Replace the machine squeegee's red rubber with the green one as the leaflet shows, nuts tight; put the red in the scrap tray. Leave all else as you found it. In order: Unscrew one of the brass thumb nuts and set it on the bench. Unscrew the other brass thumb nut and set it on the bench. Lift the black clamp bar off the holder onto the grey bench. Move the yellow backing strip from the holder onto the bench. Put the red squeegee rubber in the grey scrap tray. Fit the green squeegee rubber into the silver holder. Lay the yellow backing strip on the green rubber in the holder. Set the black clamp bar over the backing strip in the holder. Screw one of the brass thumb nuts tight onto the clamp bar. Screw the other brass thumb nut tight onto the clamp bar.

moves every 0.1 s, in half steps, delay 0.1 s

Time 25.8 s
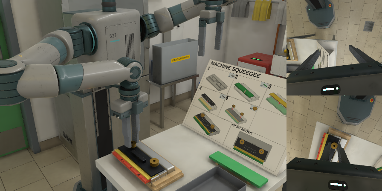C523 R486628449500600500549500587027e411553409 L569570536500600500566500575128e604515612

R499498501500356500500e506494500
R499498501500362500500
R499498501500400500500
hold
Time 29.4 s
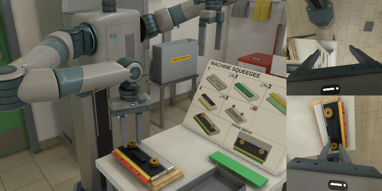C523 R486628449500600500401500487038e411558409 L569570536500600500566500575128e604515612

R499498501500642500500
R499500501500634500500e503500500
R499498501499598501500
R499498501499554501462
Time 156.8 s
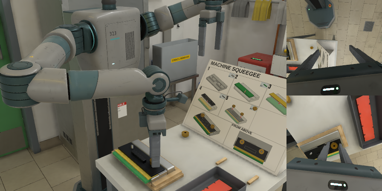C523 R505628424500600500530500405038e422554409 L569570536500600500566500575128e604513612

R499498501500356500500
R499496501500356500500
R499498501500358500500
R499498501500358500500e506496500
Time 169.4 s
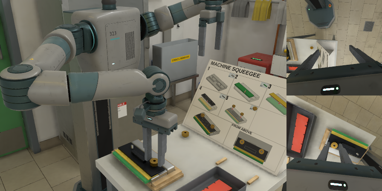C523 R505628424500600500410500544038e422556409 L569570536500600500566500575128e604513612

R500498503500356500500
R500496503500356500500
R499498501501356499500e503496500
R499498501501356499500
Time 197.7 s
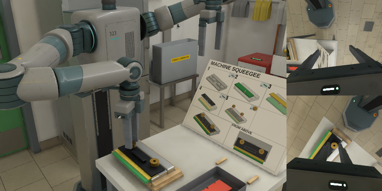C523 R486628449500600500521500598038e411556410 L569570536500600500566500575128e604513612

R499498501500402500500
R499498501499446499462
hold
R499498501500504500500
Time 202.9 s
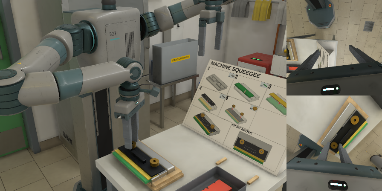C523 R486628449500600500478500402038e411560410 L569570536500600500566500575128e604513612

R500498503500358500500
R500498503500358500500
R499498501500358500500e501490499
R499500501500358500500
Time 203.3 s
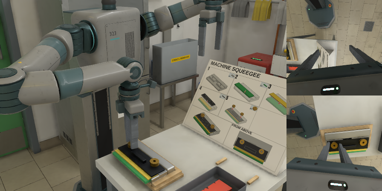C523 R486628449500600500556500417038e411559410 L569570536500600500566500575128e604513612

R499498501500358500500
R499498501500358500500
R499498501500358500500
R499498501500358500500e506492500
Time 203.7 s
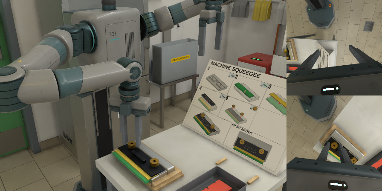C523 R486628449500600500599500483038e411558410 L569570536500600500566500575128e604513612

R499498501500356500500
R500498503500356500500
R500498503500358500500
R500498503500358500500e504494499
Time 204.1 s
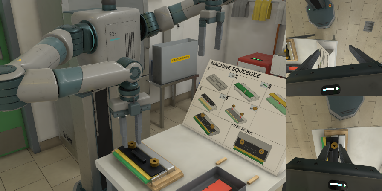C523 R486628449500600500579500561038e411557410 L569570536500600500566500575128e604513612

R499498501500358500500
R499498501500358500500
R499498501499358499500e503492500
R499498501499366499500
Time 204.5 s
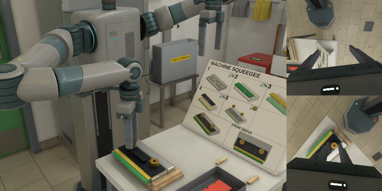C523 R486628449500600501511499599038e411556409 L569570536500600500566500575128e604513612

R499498501499402499500
R499500501500446500462
hold
R499498501499504501500
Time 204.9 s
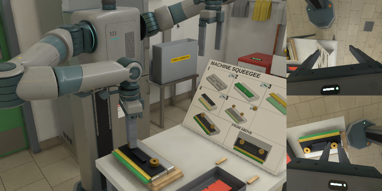C523 R486628449500600500468500595028e411555409 L569570536500600500566500575128e604513612

R499498501500546500500
R499500501500592500500
R499500501500626500500e503502500
R499500501500640500500
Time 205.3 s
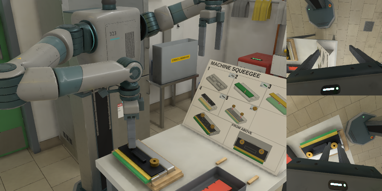C523 R486628449500600500508500600028e411556410 L569570536500600500566500575128e604513612

R499500501500642500500
R499500501500644500500
R499500501500644500500
R499500501500644500500e503506500
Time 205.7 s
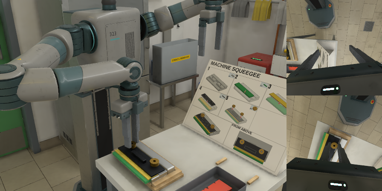C523 R486628449500600500578500563028e411557410 L569570536500600500566500575128e604513612

R499500501500644500500
R499500501500644500500
R499500501500644500500e506504500
R499500501500644500500
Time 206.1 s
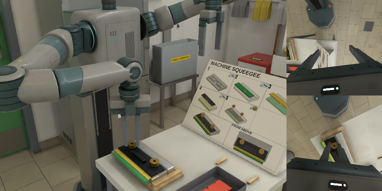C523 R486628449500600500599500486028e411558410 L569570536500600500566500575128e604513612

R499500501500644500500
R499500501500644500500
R499500501500644500500e499502499
R499500501500644500500
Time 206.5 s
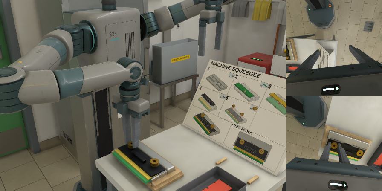C523 R486628449500600500557500418028e411559410 L569570536500600500566500575128e604513612

R499500501500644500500
R499500501500644500500
R499500501500644500500
R499500501500644500500e500508500
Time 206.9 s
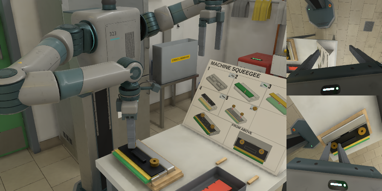C523 R486628449500600500479500402028e411560410 L569570536500600500566500575128e604513612

R499500501500644500500
R499500501500644500500
R499500501500644500500e500506500
R499500501500644500500
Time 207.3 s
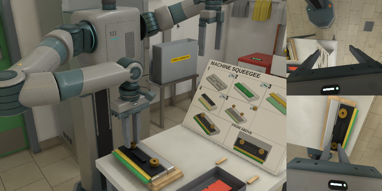C523 R486628449500600500414500449028e411561410 L569570536500600500566500575128e604513612

R499500501500644500500
R499500501500644500500e500506500
R499500501500644500500
R499500501500638500500
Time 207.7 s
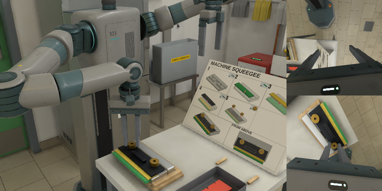C523 R486628449500600500404500528028e411562410 L569570536500600500566500575128e604513612

R499500501500600500500
hold
hold
hold
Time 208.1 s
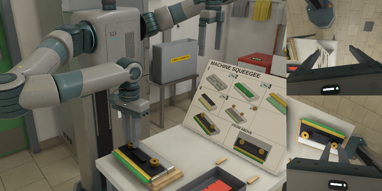C523 R486628449500600500425500566028e411563410 L569570536500600500566500575128e604513612

hold
hold
R499498501500492500510
R499498501500478500500
R499498501500440500500e504490499
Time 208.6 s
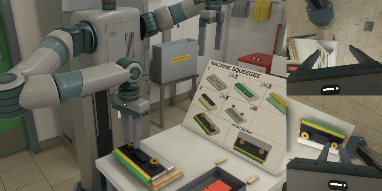C523 R486628449500600500423500564038e411563410 L569570536500600500566500575128e604513612

R500498503500402500500
R500498503499372499500
R500498503499360499500
R499498501499356499500
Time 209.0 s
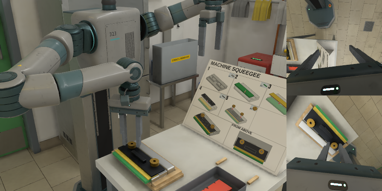C523 R486628449500600500400500506038e411562410 L569570536500600500566500575128e604513612

R499498501500356500500e501492499
R499498501500356500500
R499498501500356500500
R499498501500356500500
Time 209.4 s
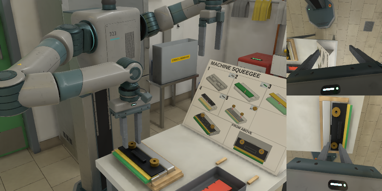C523 R486628449500600500427500431038e411561410 L569570536500600500566500575128e604513612

R499498501500356500500e501494499
R499498501500356500500
R500498503500356500500
R500498503500356500500e500492497
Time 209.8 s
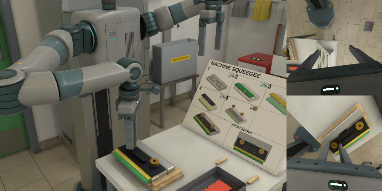C523 R486628449500600500501500400038e411560410 L569570536500600500566500575128e604513612

R500498503500356500500
R500498500500356500500
R499498501500356500500e501490499
R499498501500356500500
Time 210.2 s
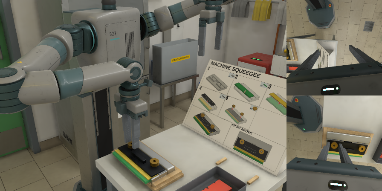C523 R486628449500600500581500441038e411559410 L569570536500600500566500575128e604513612

R499498501500356500500
R499498501500356500500
R499498501500362500500
R499498501500400500500
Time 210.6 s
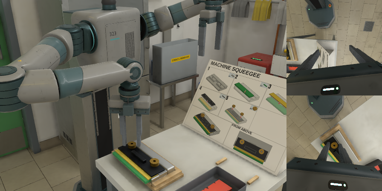C523 R486628449500600500600500508038e411558410 L569570536500600500566500575128e604513612

R500498503500446500462
hold
R500498503500504500500e504492499
R499498501500544500500
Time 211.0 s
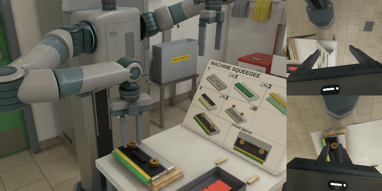C523 R486628449500600500595500531038e411558410 L569570536500600500566500575128e604513612

R499498501500586500500
R499500501500620500500
R499500501500632500500
R499500501500636500500e500508500
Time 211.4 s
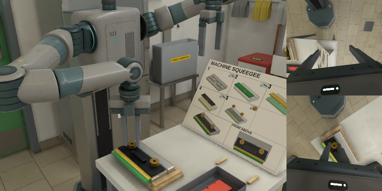C523 R486628449500600500597500475029e411558410 L569570536500600500566500575128e604513612

R499500501500638500500
R499500501500638500500
R499500501500638500500e503502500
R499500501500638500500
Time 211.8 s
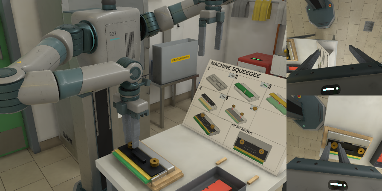C523 R486628449500600500551500414029e411559410 L569570536500600500566500575128e604513612

R499500501500634500500
R499500501500612500500
R499500501500586500500
R499500501500566500500
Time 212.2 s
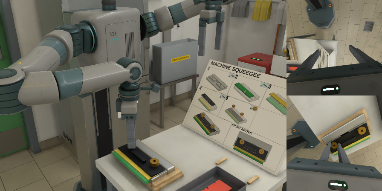C523 R486628449500600500486500401029e411560410 L569570536500600500566500575128e604513612

R499500501500558500500
R499500501500556500500
R499500501500554500500e503500500
R499500501500554500500
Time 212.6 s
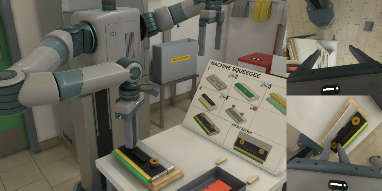C523 R486628449500600500455500411029e411561410 L569570536500600500566500575128e604513612

R499500501500554500500
R499500501500556500500
R499500501500556500500
R499498501500556500500
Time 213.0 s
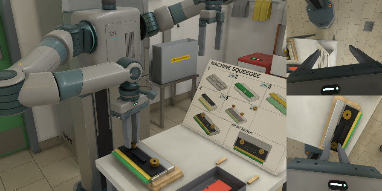C523 R486628449500600500430500429029e411561410 L569570536500600500566500575128e604513612

R499498501500554500500
R499498501500556500500e506498500
R499498501500554500500
R500498500500546500500
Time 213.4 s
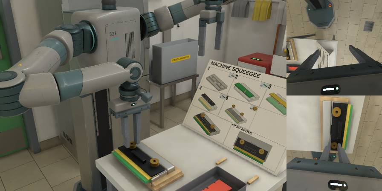C523 R486628449500600500411500454028e411561410 L569570536500600500566500575128e604513612

R499498501500534500500
R499498501500524500500
R499498501500518500500
R499498501500518500500
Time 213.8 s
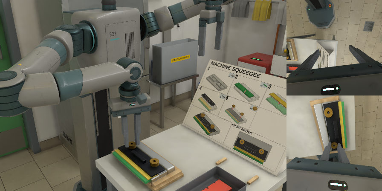C523 R486628449500600500405500469027e411561410 L569570536500600500566500575128e604513612

R499498501500520500500
R499498501500532500500
R499498501500542500500
R499498501500498500500
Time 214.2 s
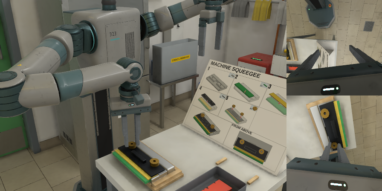C523 R486628449500600500401500483027e411562410 L569570536500600500566500575128e604513612

hold
hold
hold
hold
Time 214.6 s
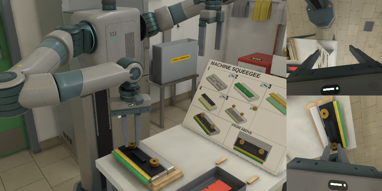C523 R486628449500600501402500478027e411562410 L569570536500600500566500575128e604513612

R499498501500496500512
R499496501
R499484501499498499500
R500466503
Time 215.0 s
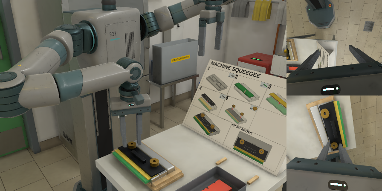C523 R486627449500600500403500477039e411562410 L569570536500600500566500575128e604513612

R497438506
R494412508500500500540
R488392514500500500540e509444498
R482384519500500500540e506438497
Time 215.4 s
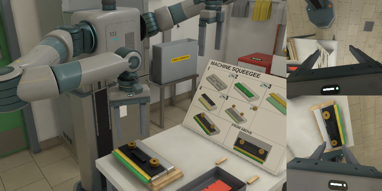C523 R485613450501600500403501477079e411556409 L569570536500600500566500575128e604513612

R479390522499500501540e507438499
R481404520501500501537
R485428516
R489450512501498501500
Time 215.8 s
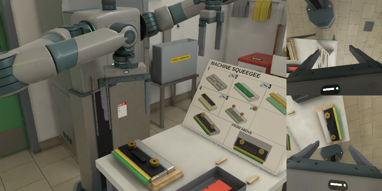C523 R483599452501600500403501477127e411547409 L569570536500600500566500575128e604513612

R494470508
hold
R499494501
hold
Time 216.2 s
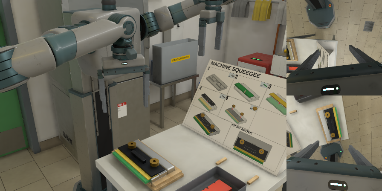C523 R482595453500600500403500476127e412545409 L569570536500600500566500575128e604513612

hold
hold
hold
hold
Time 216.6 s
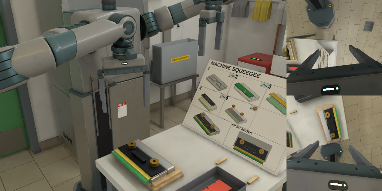C523 R482595453500600500403500476127e412545409 L569570536500600500566500575128e604513612

hold
hold
hold
hold
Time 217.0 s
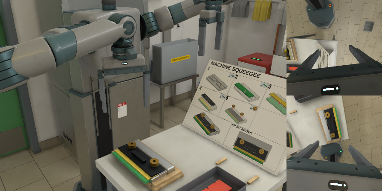C523 R482595453500600500403500476127e412545409 L569570536500600500566500575128e604513612

done
